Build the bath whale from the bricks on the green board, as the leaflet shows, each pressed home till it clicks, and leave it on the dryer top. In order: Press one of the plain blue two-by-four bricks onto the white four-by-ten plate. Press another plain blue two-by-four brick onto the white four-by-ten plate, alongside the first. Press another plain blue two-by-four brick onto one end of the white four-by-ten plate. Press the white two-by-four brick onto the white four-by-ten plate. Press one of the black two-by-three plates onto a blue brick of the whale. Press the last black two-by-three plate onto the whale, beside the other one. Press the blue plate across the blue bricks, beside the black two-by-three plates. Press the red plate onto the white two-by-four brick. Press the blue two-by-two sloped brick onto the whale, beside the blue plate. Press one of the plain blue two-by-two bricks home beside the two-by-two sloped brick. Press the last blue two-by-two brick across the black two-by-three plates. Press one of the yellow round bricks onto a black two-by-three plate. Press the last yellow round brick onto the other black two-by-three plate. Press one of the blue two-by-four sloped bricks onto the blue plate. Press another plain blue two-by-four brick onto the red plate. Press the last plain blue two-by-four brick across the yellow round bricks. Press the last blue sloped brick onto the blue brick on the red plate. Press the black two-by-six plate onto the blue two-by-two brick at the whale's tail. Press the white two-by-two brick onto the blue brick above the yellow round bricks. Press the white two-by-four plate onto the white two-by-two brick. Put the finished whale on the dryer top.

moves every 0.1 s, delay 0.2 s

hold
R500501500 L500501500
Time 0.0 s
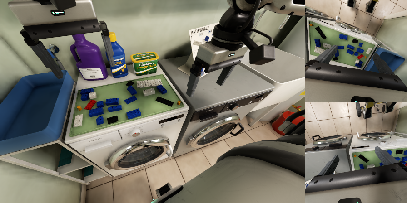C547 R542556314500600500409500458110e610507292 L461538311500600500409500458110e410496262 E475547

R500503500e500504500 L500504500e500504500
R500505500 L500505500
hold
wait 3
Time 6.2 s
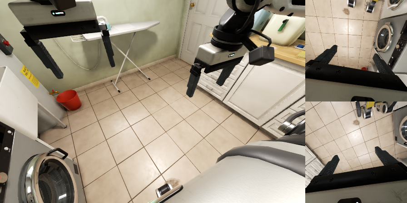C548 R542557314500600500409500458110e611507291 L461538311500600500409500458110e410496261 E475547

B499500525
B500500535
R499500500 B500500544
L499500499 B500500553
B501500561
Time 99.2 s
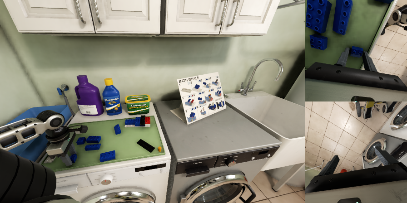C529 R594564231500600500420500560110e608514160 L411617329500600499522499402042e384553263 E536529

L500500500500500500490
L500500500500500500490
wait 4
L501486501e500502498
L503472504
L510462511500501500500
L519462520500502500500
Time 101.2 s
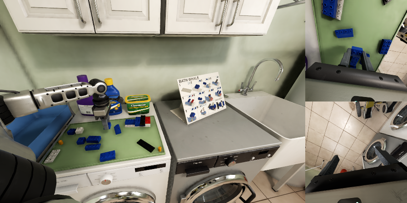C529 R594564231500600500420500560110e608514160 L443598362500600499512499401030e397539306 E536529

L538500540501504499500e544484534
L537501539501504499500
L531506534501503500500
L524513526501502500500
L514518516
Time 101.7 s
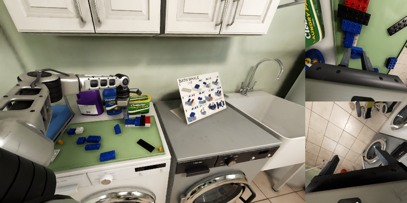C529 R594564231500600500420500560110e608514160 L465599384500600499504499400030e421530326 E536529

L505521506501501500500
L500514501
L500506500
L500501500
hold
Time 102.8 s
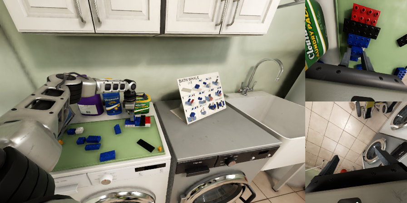C529 R594564231500600500420500560110e608514160 L470607390500600500502500400030e432534332 E536529

L500501500
hold
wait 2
L500503500
L500506500
L500510500
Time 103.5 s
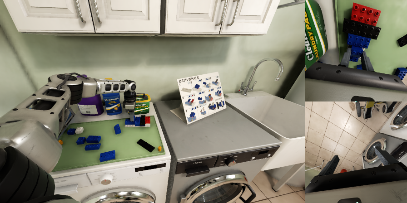C529 R594564231500600500420500560110e608514160 L470608390500600500502500400030e433534332 E536529

L500512500
hold
hold
L500505500
L500502500
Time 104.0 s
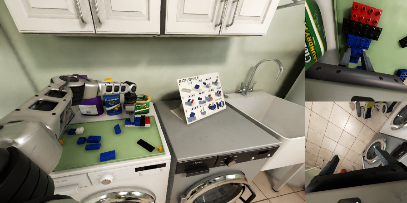C529 R594564231500600500420500560110e608514160 L471610391500600500502500400030e434535333 E536529

L500501500
hold
hold
L500501500500500500510
L500501500500500500506
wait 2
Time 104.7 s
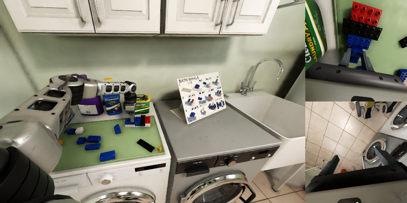C529 R594564231500600500420500560110e608514160 L471610391500600500502500400030e433535332 E536529

hold
hold
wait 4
L499486500
L495474499
L479475495
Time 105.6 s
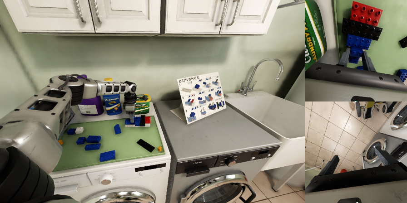C529 R594564231500600500420500560110e608514160 L471610390500600500502500400036e433535332 E536529

L461484491500501500507e467492484
L450493488
L448498487
L447501487
L447500488499501500500
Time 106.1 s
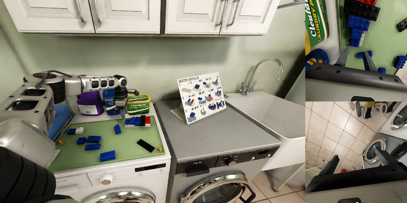C529 R594564231500600500420500560110e608514160 L459601388500600500501500400043e420532326 E536529

L447500487
L447500487500501500500
L447500488
L447500488
L447500488
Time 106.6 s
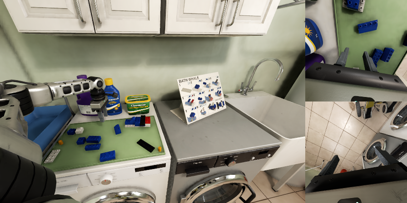C529 R594564231500600500420500560110e608514160 L428601381501600500500500400043e404536313 E536529

L447501487500501501500
L447501487
L449502488
L457507490e495506491
L466513492500501500500e497505495
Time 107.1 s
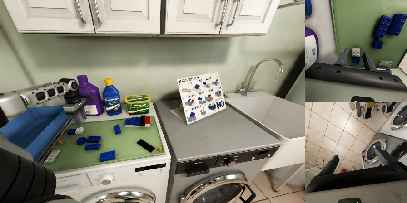C529 R594564231500600500420500560110e608514160 L402601375500600500498500400043e395540303 E536529

L480518496500501500500e500502500
L491519498e502502502
L499513500e501501502
L500506500
hold
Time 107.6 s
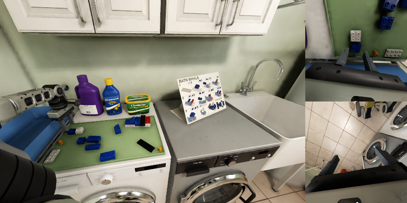C529 R594564231500600500420500560110e608514160 L384608371500600500497500400043e394542300 E536529

hold
hold
L501506501
L501513501
L501516500
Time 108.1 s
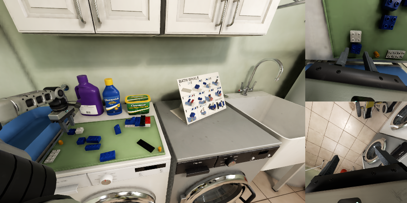C529 R594564231500600500420500560110e608514160 L384610371500600500498500400043e394542301 E536529

L500514500
L499510500
L500505500
hold
hold
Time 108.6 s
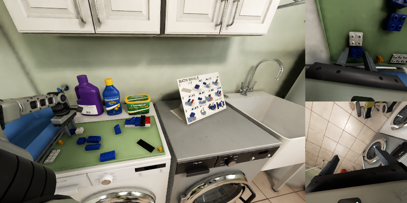C529 R594564231500600500420500560110e608514160 L384617371500600500498500400043e395541303 E536529

hold
L500500500500500500460
L500500500500500500460
L500500500500500500465
hold
hold
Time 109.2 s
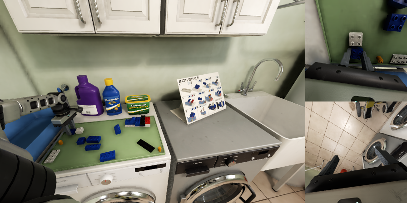C529 R594564231500600500420500560110e608514160 L384617371500600500498500400030e395541303 E536529

hold
L500487500
L501472501
L508462502
L518460504
L533472509
L545487512499499500500
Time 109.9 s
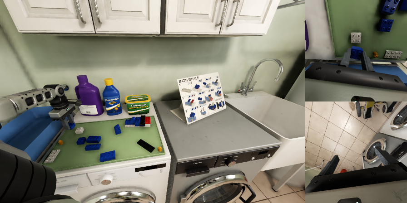C529 R594564231500600500420500560110e608514160 L387605372500600500498500400030e394542300 E536529

L552496514
L553499513500499500500
L552500513
L552500513500499499500
L552500513
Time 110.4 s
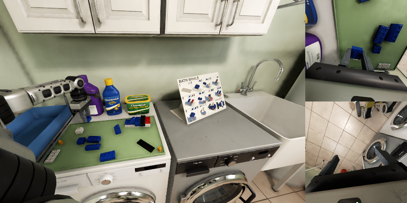C529 R594564231500600500420500560110e608514160 L411599378500600500499500400030e397539306 E536529

L552500514500499500500
L552500514
L552500513
L552500513500499499500e531490522
L550501513
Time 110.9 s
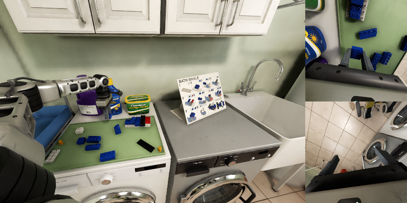C529 R594564231500600500420500560110e608514160 L439599385500600499500499400030e409535318 E536529

L542505512501499500500
L532514508
L519519505
L508519502
L502513500
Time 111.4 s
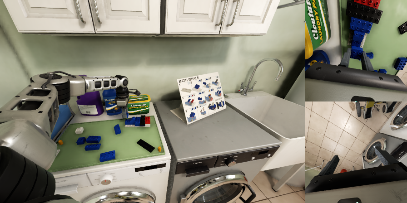C529 R594564231500600500420500560110e608514160 L460602390500600500502500400030e425533329 E536529

L500505500
L500501500
hold
hold
hold
L499501500
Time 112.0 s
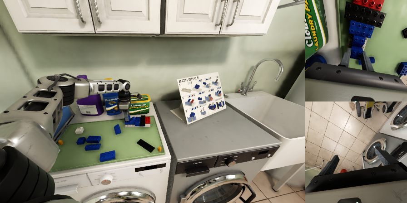C529 R594564231500600500420500560110e608514160 L463607390500600500502500400030e427535330 E536529

L499503501
L500504501
hold
L500501500
L500501500
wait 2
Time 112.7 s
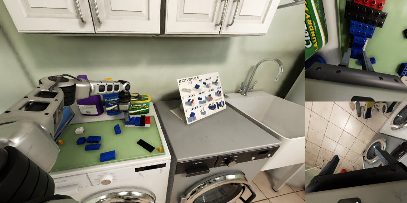C529 R594564231500600500420500560110e608514160 L462609390500600500502500400030e428535330 E536529

hold
L500502500
L500505500
L500508500
L500511500
L500512500
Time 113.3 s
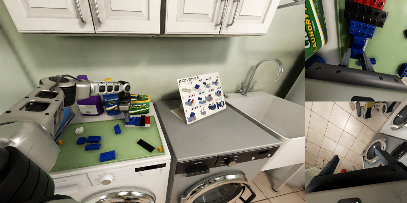C529 R594564231500600500420500560110e608514160 L462610390500600500502500400030e428535330 E536529

L500509500
L499505500
L499502500
L500501500
hold
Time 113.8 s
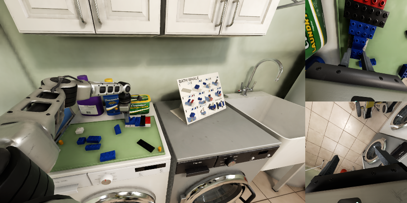C529 R594564231500600500420500560110e608514160 L462610391500600500502500400030e428536331 E536529

hold
L500501500500500500510
L500501500500500500506
hold
hold
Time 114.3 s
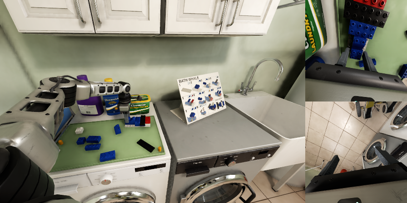C529 R594564231500600500420500560110e608514160 L462611390500600500502500400040e428536330 E536529

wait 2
L499486499
L496474497
L482475488500499500500
L466484477499498500507
L456493471499497500500
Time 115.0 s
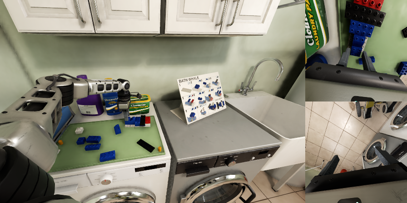C529 R594564231500600500420500560110e608514160 L462605390500600500502500400036e426534329 E536529

L455498470500497500500
L455500469500497500500
L455500469500497500500
L454500469499497500500
L455500469499497500500e473514459
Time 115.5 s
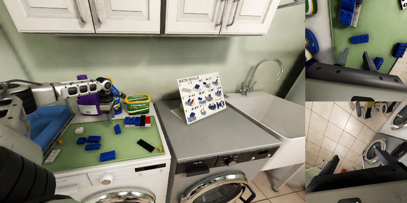C529 R594564231500600500420500560110e608514160 L440601376500600500507500400043e404536314 E536529

L455501469499497500500e477518460
L457502470
L462507474499498500500
L471513480500498501500
L482518489
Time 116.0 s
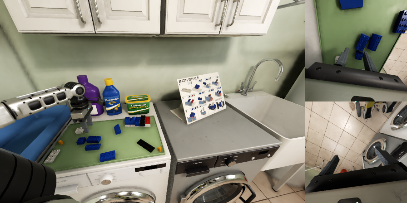C529 R594564231500600500420500560110e608514160 L416601360501600500512500401043e390544293 E536529

L492520495500499500500
L498514499
L500506500
hold
hold
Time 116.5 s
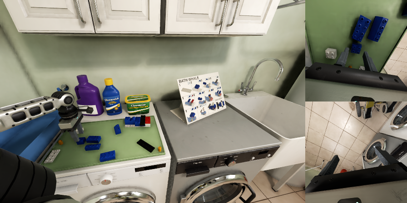C529 R594564231500600500420500560110e608514160 L407609354500600500514500401043e387546285 E536529

L500506500
L500513500
L500516500
L501515500e501502502
L501510500e501504501
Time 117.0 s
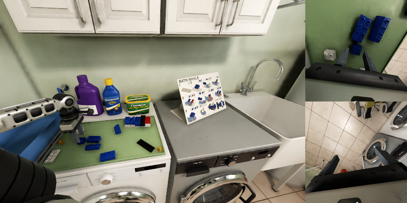C529 R594564231500600500420500560110e608514160 L407611354500600500514500401043e387546286 E536529

L500505500
hold
hold
hold
L500500500500500500460
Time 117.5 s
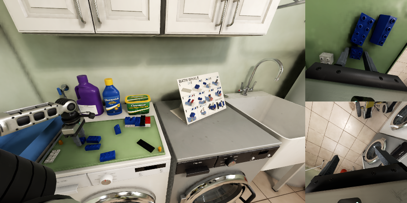C529 R594564231500600500420500560110e608514160 L408617354500600500514500401043e387547286 E536529

L500500500500500500460
L500500500500500500469
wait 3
L501486501
L504471502
L513460506
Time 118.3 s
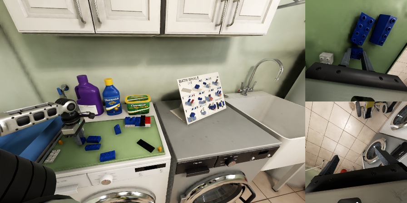C529 R594564231500600500420500560110e608514160 L408617354500600500514500401030e387547286 E536529

L523459511499501500500
L536470518499502500500
L545483522500502500500
L550493524500502500500
L551498524500502500500
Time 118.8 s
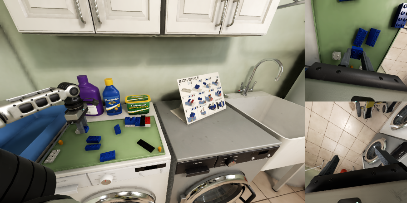C529 R594564231500600500420500560110e608514160 L415600357500600500513500401030e389544292 E536529

L551500524500503500500
L551500524
L550500525501502500500
L550500525501503500500e538486533
L551500524
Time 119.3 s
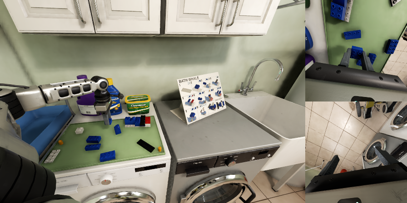C529 R594564231500600500420500560110e608514160 L444597371500600499509499400030e403536313 E536529

L550499524501502499500
L550500524500503499500
L549501524500503500500
L543506520
L534513516501501500500
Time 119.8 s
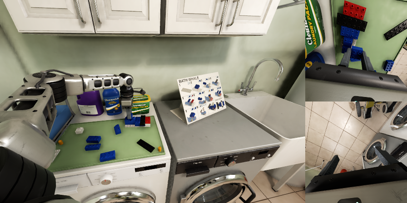C529 R594564231500600500420500560110e608514160 L468597382500600499505499400030e426531329 E536529

L520518510
L508520504e512507503
L501514501e505503502
L500505501
L500501500
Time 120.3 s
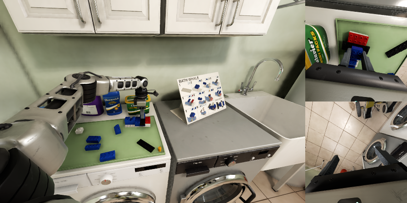C529 R594564231500600500420500560110e608514160 L486604390500600499502499400030e443534335 E536529

hold
hold
hold
L500501500500501500500
L500503501
L500503501
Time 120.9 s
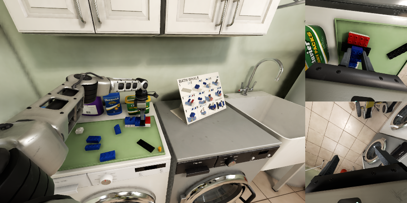C529 R594564231500600500420500560110e608514160 L486606391500600500502500400030e444535335 E536529

L500502500
L500502500
hold
hold
hold
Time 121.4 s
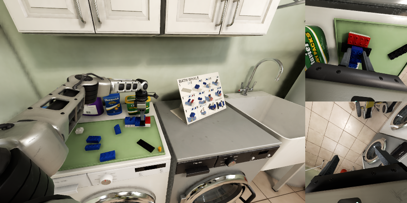C529 R594564231500600500420500560110e608514160 L486607391500600500501500400030e444535335 E536529

hold
L500500499500500499500
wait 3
L500502500
L500504500
L500508500
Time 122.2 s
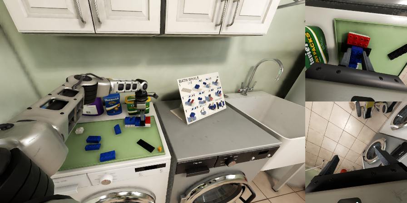C529 R594564231500600500420500560110e608514160 L486607391501600500501500400030e444535335 E536529

L499511500500500501500
L499512500
L499509500
L499505500
L499502500
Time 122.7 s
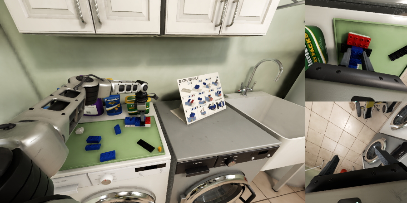C529 R594564231500600500420500560110e608514160 L486609391500600500502500400030e444536336 E536529

L499501500
hold
hold
L500501500500500500510
L500501500500500500506
hold
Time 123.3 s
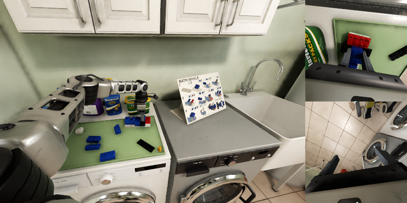C529 R594564231500600500420500560110e608514160 L486609391500600500501500400030e444536335 E536529

hold
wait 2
L499486500
L495474498
L479477492500499500500
L460490485499498500491
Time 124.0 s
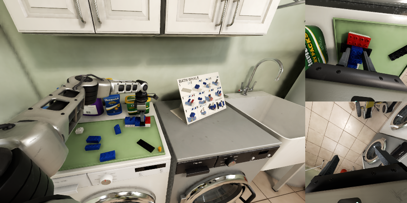C529 R594564231500600500420500560110e608514160 L486607391500600500501500400036e443535335 E536529

L450498481499498500500e452495482
L448500480500498500500
L449500479500498500500
L449500480499498500500
L449500481499498500500
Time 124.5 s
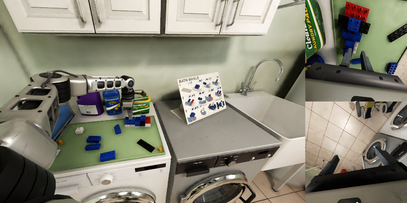C529 R594564231500600500420500560110e608514160 L467601383500600500504500400027e423532328 E536529

L449500480500498500500
L448500480500498501500
L448500480500498501500
L449501480499498500500
L449500480499498500500
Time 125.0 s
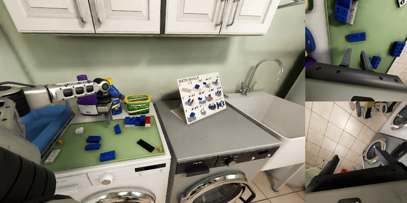C529 R594564231500600500420500560110e608514160 L442601374501600500507500400027e402537311 E536529

L449500480500498500500e481514466
L449500480500498500500e484513468
L449501480500498500500e487510470
L448501480499498501500e490508473
L449500480499498501500e492508474
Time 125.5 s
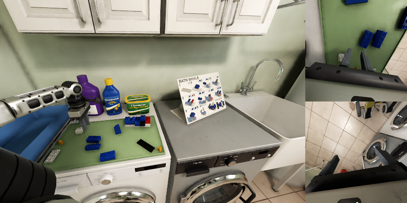C529 R594564231500600500420500560110e608514160 L414601364501600500511500401027e390543294 E536529

L451501481500498501500
L459507484500498500500
L469513489
L483518494
L495520498
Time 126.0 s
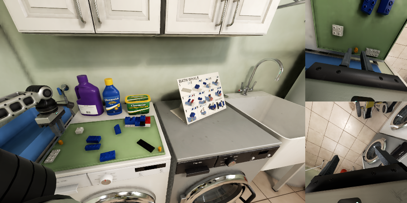C529 R594564231500600500420500560110e608514160 L386602353501600500515500401027e386547281 E536529

L500514500
hold
hold
hold
hold
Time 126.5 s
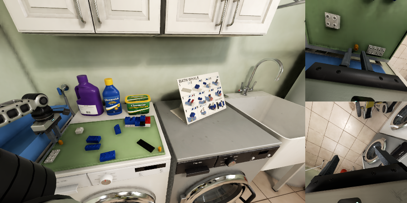C529 R594564231500600500420500560110e608514160 L381609351501600499515499401027e386547280 E536529

L501507500
L501514500
L500516501e501504502
L500515501e501504502
L500510500e501504501
L500505500
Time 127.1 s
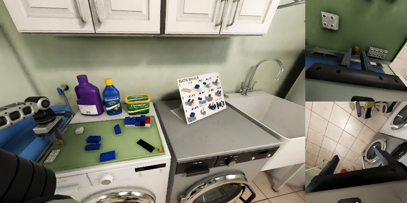C529 R594564231500600500420500560110e608514160 L381614351500600499515499401027e386548280 E536529

hold
hold
hold
L500500499500500500473
hold
